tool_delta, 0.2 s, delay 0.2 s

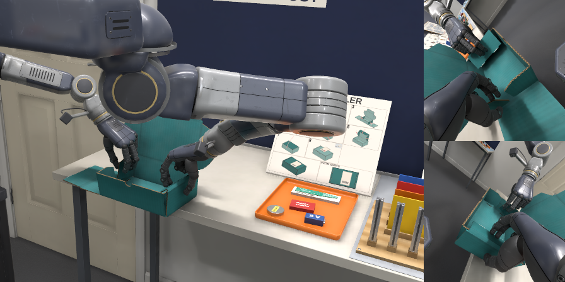R -65 488 1026, -15 98 9, -85 -18 49, 41, tips 15 18 124, 24 75 125, 6 75 126, -10 40 66, -21 39 60. L -228 495 1151, 8 98 16, -87 -1 49, 18, tips 16 -30 123, 24 -64 125, 6 -64 125, -10 -40 65, -21 -39 59. Base. Camera 1344, 2 33 94, 100 -5 0

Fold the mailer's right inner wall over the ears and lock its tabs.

R500500501500500500499t500500500i500500500m501500499r500500500l500500500 L500500500500500500495t500497501i500503500m500503500r500500500l500500500 B500500500
